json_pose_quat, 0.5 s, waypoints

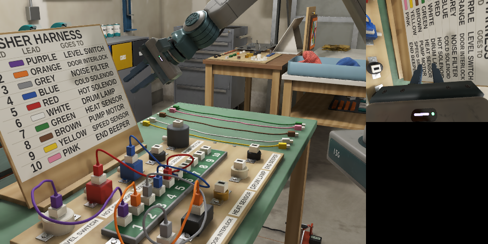R 713 -126 206, 77 -18 -62, 54 -35 77, 24. Base. Camera 672 871 417, -9 -95 -30, -100 9 0
{"arm": {"position": [0.713, -0.126, 0.206], "rotation": [0.312, 0.761, 0.479, 0.307], "gripper": 0.024}, "base": [0.000, 0.000, 0.000]}

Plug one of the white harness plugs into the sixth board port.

{"arm": {"position": [0.693, -0.231, 0.188], "rotation": [0.360, 0.581, 0.696, 0.222]}}
